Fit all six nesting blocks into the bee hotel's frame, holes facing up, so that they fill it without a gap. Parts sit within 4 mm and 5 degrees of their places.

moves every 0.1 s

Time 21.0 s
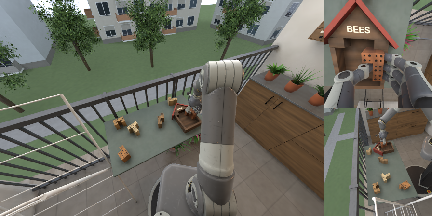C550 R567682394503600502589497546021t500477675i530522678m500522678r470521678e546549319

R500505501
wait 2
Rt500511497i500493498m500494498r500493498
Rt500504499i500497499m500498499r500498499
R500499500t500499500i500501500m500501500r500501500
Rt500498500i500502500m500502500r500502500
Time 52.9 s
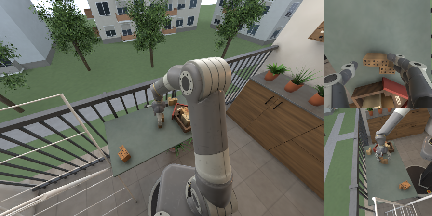C550 R496676376500600500489500599100t500432676i530531679m500555678r470582679e529543308

R500501500i500492499
R500505500
R500510500
R500516500t500499500
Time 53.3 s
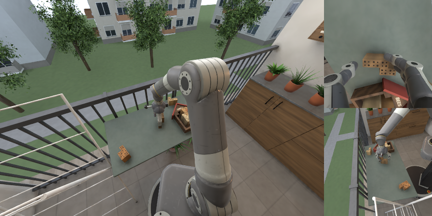C550 R496678376500600500489500599100t500431676i530524678m500555678r470582679e528544309

R500519500i500499500
R500515500
R501509500
R501504500
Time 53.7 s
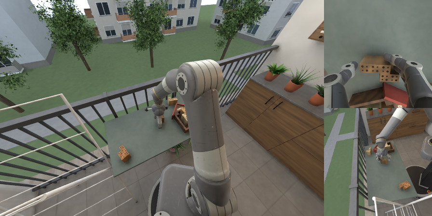C550 R496685376500600500489500599100t500431676i530523678m500555678r470582679e527547313

hold
R500500499
hold
R500500500t500515500m500490500r500497500
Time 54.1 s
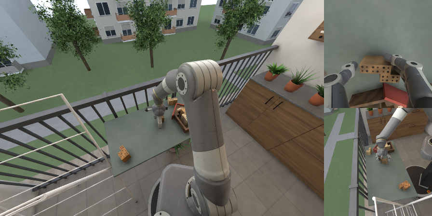C550 R496685376500600500489500599100t500431676i530523678m500555678r470582679e527547313

Rt500521501m500488500r500492502
Rt500521501m500488500
Rt500518499m500490500r500492501
Rt500520498m500489499
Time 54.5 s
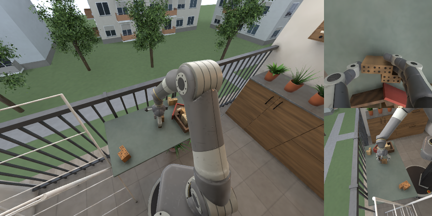C550 R496685376500600500489500599078t500446677i530523678m500548679r470576680e527547313

Rt500522498
Rt500522497
Rt500522497
Rt500522497
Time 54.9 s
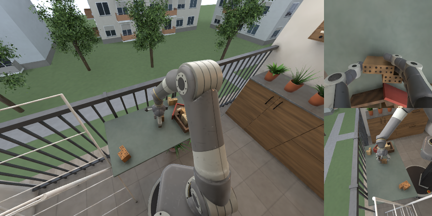C550 R496686376499600500489500599077t500450677i530523678m500550679r470579679e527547313

Rt500522496m500485499r500492502
hold
hold
R500493500
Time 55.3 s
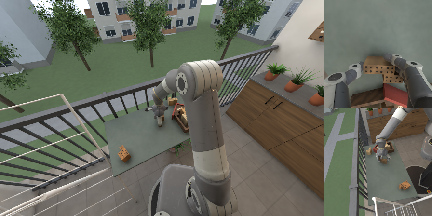C550 R496685376499600500489500599077t500452676i530523678m500552679r470581678e527547313

R500484500
R501472500500498499500
R503462500500496499500
R510456501500493500500
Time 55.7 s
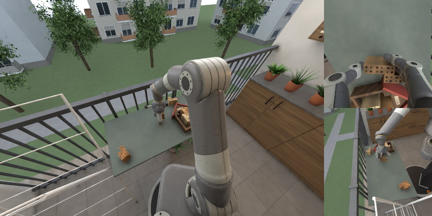C550 R497674376500600500486500599077t500452676i530523678m500553679r470581678e529542307

R520455502500491500500
R534466504500490500500
R544479505500489500500
R550491505499489500500
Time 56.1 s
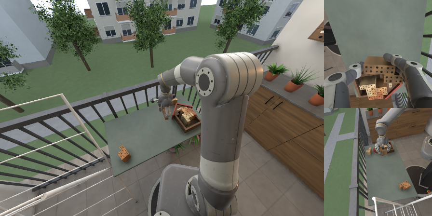C550 R511659378500600501470499596077t500452676i530523678m500553679r470581678e538536299

R552497505499489500500
R550500505500490500500
R546500504500492499500
R537502503500495499500
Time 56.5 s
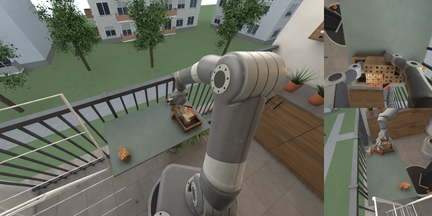C550 R533659380500600500456500590077t500452676i530523678m500553679r470581678e545535298

R528506503500497499500
R517508502
R508508501
R502505500
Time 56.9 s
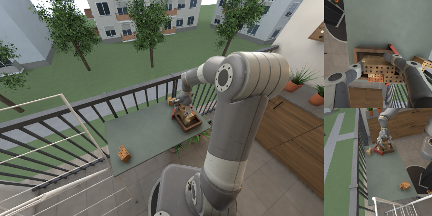C550 R541662381500600500453500589077t500452676i530523678m500553679r470581678e548536300

hold
hold
R501501499501500503500
R501503498500499505500
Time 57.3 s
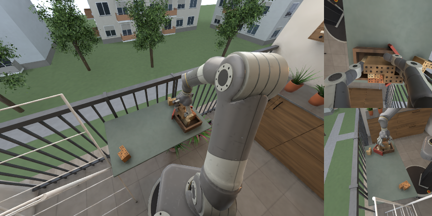C550 R541663381500600500454500589077t500452676i530523678m500553679r470581678e549536300

R502504499500499504500
R501505500
R499505500
R499505500
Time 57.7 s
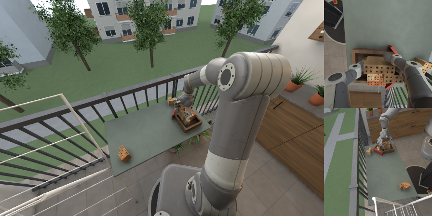C550 R541665380495600500453498588077t500452676i530523678m500553679r470581678e550537301

R500504500
R500503499
R500502499
hold
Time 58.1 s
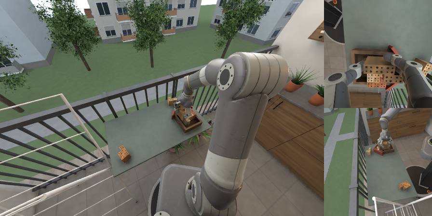C550 R541667380495600500453498588077t500452676i530523678m500553679r470581678e551537302

hold
hold
R502504500
R503509499
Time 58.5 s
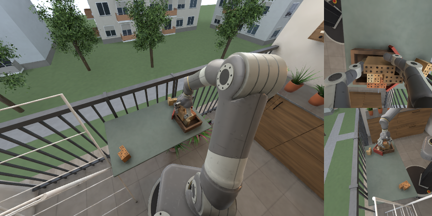C550 R542668380495600500453498588077t500452676i530523678m500553679r470581678e551538303

R502511499
R500510500
R500510500
R500510500
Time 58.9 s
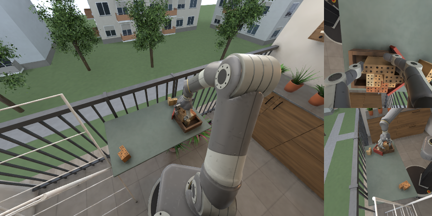C550 R542673380495600500453498588077t500452676i530523678m500553679r470581678e551539305

R500513500
R500516499
R500517499
R500516500
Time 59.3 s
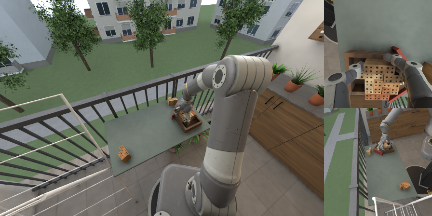C550 R542681380495600500453498588077t500452676i530523678m500553679r470581678e551542309

R500510500
R500505500
hold
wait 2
Rt500486500m500510500r500498502
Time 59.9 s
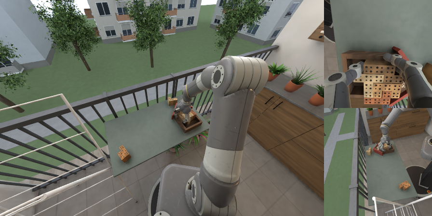C550 R542683380495600500453498588077t500453676i530523678m500553679r470581678e551543311

Rt500480499m500513499r500495503
Rt500478499m500513499r500495503
Rt500488499m500506500r500496503
Rt500503500m500498501r500499502
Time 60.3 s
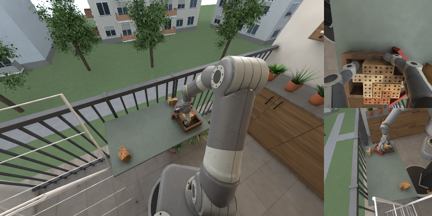C550 R542683380495600500453497588108t500434676i530523678m500565678r470580680e551543311

Rt500509501m500494501r500503500
Rt500510500r500510497
Rt500507500r500512495
hold
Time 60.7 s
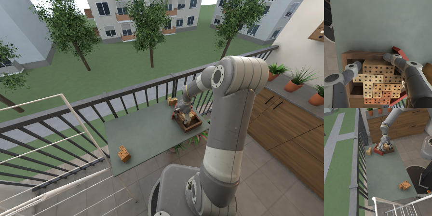C550 R542683380495600500453497588094t500443676i530523678m500560679r470588679e551543311

Rm500500499r500502499
Rr500498501
Rt500501500m500501499
R500499500r500498501
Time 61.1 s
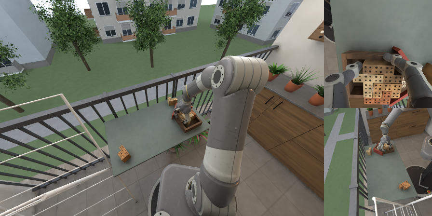C550 R542683380495600500453497588092t500444676i530523678m500560678r470590678e551543311

R500494500
R500488500
R500481500500500498500
R500478500500501496500
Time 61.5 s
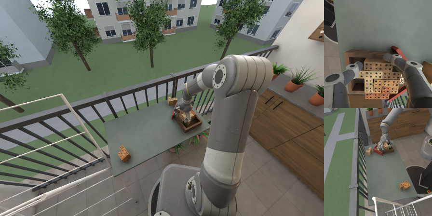C550 R542679380495600500453497588092t500445676i530523678m500560678r470589678e551541308

R499481500500501497500
R499488500500501498500
R501494500
hold
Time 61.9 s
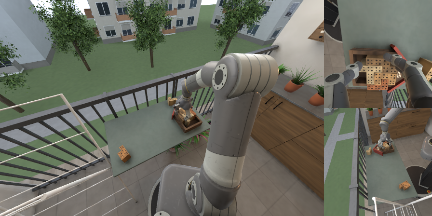C550 R542672380500600501454499589092t500445676i530523678m500560678r470589678e549539304

hold
hold
R498500509499497500500t500494500i500532501m500499500r500475501
R495500519499493500500
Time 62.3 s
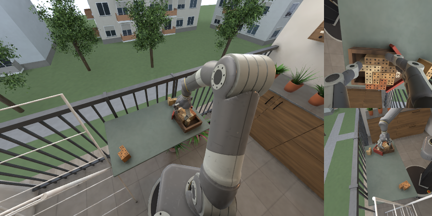C550 R541672383500600500451500587094t500443676i530536680m500560678r470576680e549540306

R492500531500484500500t500494500
R490499539501473500500i500516498r500489498
R489499542500467500500
R489500542500466500500
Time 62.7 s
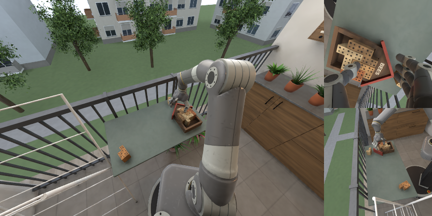C550 R538671397500600500424500564097t500439676i530557679m500560678r470560678e550548316

R489500543501466500500
R490499543501465500500
R490501542501465500500
R490504541501466500500
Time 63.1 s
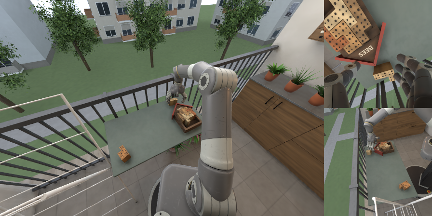C550 R532672419500600499400500509097t500439676i530559678m500560678r470559678e551561329

R490507538501470500500
R491510534501475500500
R493510525501485500500
R496508516501494500500
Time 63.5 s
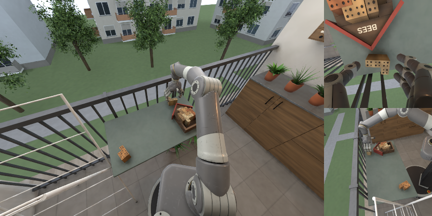C550 R529675431500600499402500479097t500439676i530559678m500560678r470559678e549576339

R499504507
hold
hold
hold
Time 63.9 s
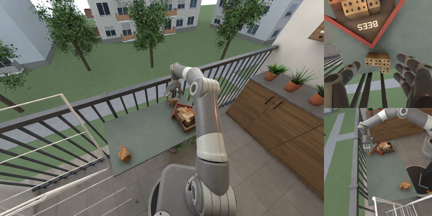C550 R529676433500600500403500477097t500439676i530559678m500560678r470559678e548579340

R500505500
R500511500
R500516500
R500518500
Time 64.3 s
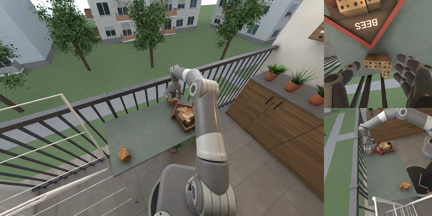C550 R529682433500600500403500477097t500439676i530559678m500560678r470559678e548581341

R500515500
R500510500
R500504500
R500501500
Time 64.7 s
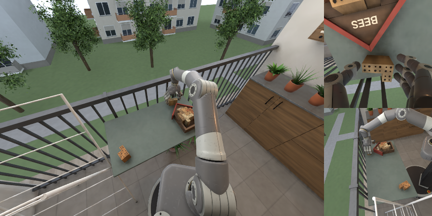C550 R528686433500600500403500477097t500439676i530559678m500560678r470559678e548583342

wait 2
Rt500513500i500499500m500489500r500489500
Rt500521500m500487500r500487500
Rt500520500m500487500r500488500
Rt500518499m500489500r500489500
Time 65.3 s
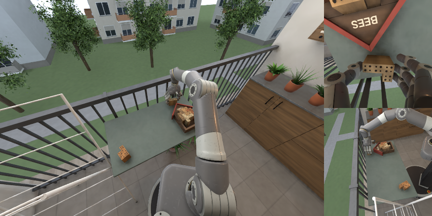C550 R529686433500600500403500477078t500450677i530559678m500552678r470551678e548583342

Rt500521497m500487499r500488499
Rt500521497
Rt500522497
hold
hold
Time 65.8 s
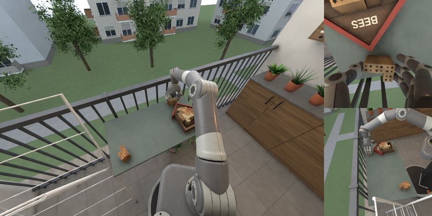C550 R528685433500600500403500477077t500452677i530559678m500552678r470552678e548583342

R500493500r500487499
R500483500
R500469499
R501459497500499500500
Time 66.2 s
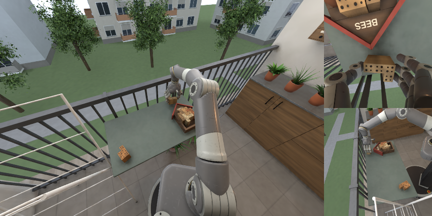C550 R528680433500600500403500477077t500452677i530559678m500553678r470552678e548579340

R505454489500497500500
R510456478500496500500
R516468465500495500500
R521481455499494500500
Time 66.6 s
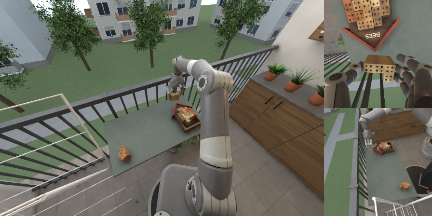C550 R533660424500600501404501471077t500452677i530559678m500553678r470552678e552563330

R522492451499495500500
R523498450499495500500
R522500449499495500500
R522500450499495501500
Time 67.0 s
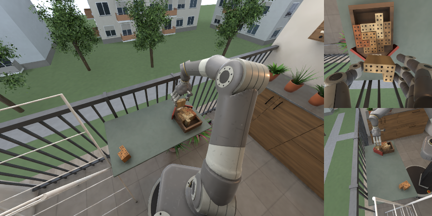C550 R543659401500600502407501463077t500453677i530559678m500553678r470552678e559546313

R523499450499495501500
R523499450498495500500
R521500452498495500500
R519501456499496500500
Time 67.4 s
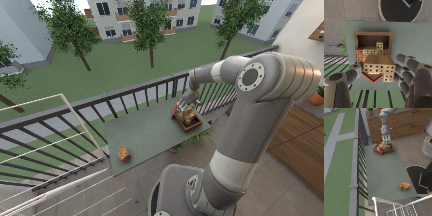C550 R552659379500600501410500456077t500453677i530559678m500553678r470552678e561536297

R517503464
R513505472499499500500
R507508483
R503509492
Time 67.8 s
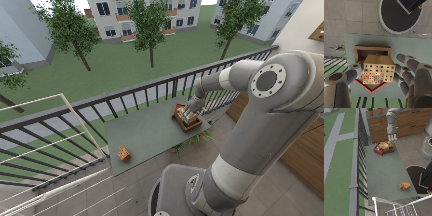C550 R558661367500600501411500454077t500453677i530559678m500553678r470552678e561532288

R501506498
hold
hold
hold
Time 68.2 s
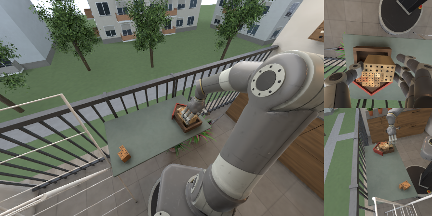C550 R558663366500600500411500454077t500453677i530559678m500553678r470552678e561532289

R501501499500499500500
R502503498500498500500
R502504498500498500500
R501504499
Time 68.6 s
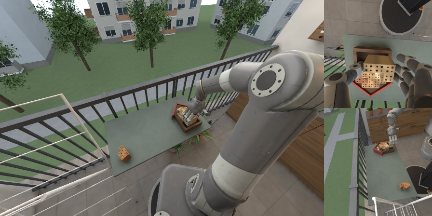C550 R559664365500600500412500452077t500453677i530559678m500553678r470552678e562532289

R500504500
R499504500
R500504500
R500504500
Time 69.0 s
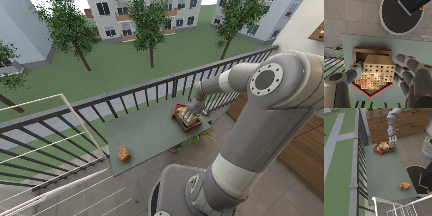C550 R559666366500600500412500452077t500453677i530559678m500553678r470552678e562533290

hold
hold
hold
R500505501
